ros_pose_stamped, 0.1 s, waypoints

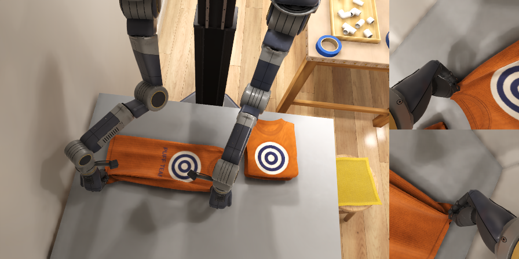R 508 -352 805, -42 0 -91, 91 0 -42, 0, tips 16 40 124, 22 52 126, 3 47 125, -13 47 122, -28 49 110. L 509 75 805, -42 0 -91, -91 0 42, 0, tips 15 -37 125, 22 -51 126, 5 -52 127, -13 -47 122, -28 -49 109. Base. Camera 716 38 1890, -38 -6 -92, -13 99 -1
right_pose: {position: {x: 0.5078, y: -0.3520, z: 0.8050}, orientation: {x: -0.690, y: -0.691, z: 0.154, w: 0.151}}
right_gripper: {position: 0.0000}
right_thumb: {thumb_x: 0.0159, thumb_y: 0.0402, thumb_z: 0.1244}
right_index: {index_x: 0.0224, index_y: 0.0516, index_z: 0.1261}
right_middle: {middle_x: 0.0035, middle_y: 0.0473, middle_z: 0.1246}
right_ring: {ring_x: -0.0126, ring_y: 0.0472, ring_z: 0.1217}
right_little: {little_x: -0.0280, little_y: 0.0491, little_z: 0.1095}
left_pose: {position: {x: 0.5092, y: 0.0752, z: 0.8052}, orientation: {x: 0.691, y: -0.690, z: -0.150, w: 0.153}}
left_gripper: {position: 0.0000}
left_thumb: {thumb_x: 0.0151, thumb_y: -0.0366, thumb_z: 0.1252}
left_index: {index_x: 0.0218, index_y: -0.0505, index_z: 0.1257}
left_middle: {middle_x: 0.0046, middle_y: -0.0517, middle_z: 0.1267}
left_ring: {ring_x: -0.0128, ring_y: -0.0475, ring_z: 0.1215}
left_little: {little_x: -0.0281, little_y: -0.0489, little_z: 0.1095}
base: {forward: 0.0000, left: 0.0000, turn_left: 0.000}

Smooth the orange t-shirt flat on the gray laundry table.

right_pose: {position: {x: 0.5045, y: -0.3522, z: 0.8092}, orientation: {x: -0.690, y: -0.691, z: 0.154, w: 0.151}}
right_gripper: {position: 0.0004}
right_thumb: {thumb_x: 0.0220, thumb_y: 0.0841, thumb_z: 0.0967}
right_index: {index_x: 0.0171, index_y: 0.0229, index_z: 0.1105}
right_middle: {middle_x: 0.0054, middle_y: 0.0363, middle_z: 0.1173}
right_ring: {ring_x: -0.0126, ring_y: 0.0474, ring_z: 0.1217}
right_little: {little_x: -0.0279, little_y: 0.0495, little_z: 0.1095}
left_pose: {position: {x: 0.5050, y: 0.0749, z: 0.8096}, orientation: {x: 0.690, y: -0.693, z: -0.146, w: 0.149}}
left_thumb: {thumb_x: 0.0219, thumb_y: -0.0843, thumb_z: 0.0969}
left_index: {index_x: 0.0180, index_y: -0.0234, index_z: 0.1110}
left_middle: {middle_x: 0.0053, middle_y: -0.0362, middle_z: 0.1180}
left_ring: {ring_x: -0.0128, ring_y: -0.0482, ring_z: 0.1215}
left_little: {little_x: -0.0279, little_y: -0.0498, little_z: 0.1095}
base: {forward: 0.0000, left: -0.0006, turn_left: 0.000}
